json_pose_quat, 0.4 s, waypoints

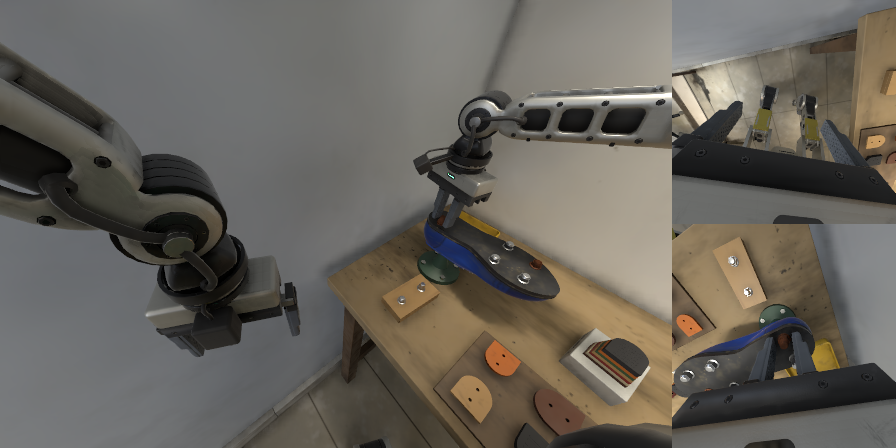R 448 -324 165, 0 0 -100, 98 20 0, 24. L 271 68 182, 0 0 -100, 0 -100 0, 110. Base. Camera 122 -17 492, 72 -16 -67, -21 -98 0
{"right": {"position": [0.448, -0.324, 0.165], "rotation": [0.000, 0.633, 0.774, 0.001], "gripper": 0.024}, "left": {"position": [0.271, 0.068, 0.182], "rotation": [0.000, 1.000, 0.000, 0.000], "gripper": 0.110}, "base": [0.000, 0.000, 0.000]}

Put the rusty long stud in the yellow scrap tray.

{"right": {"rotation": [0.000, 0.843, 0.537, 0.001], "gripper": 0.000}}
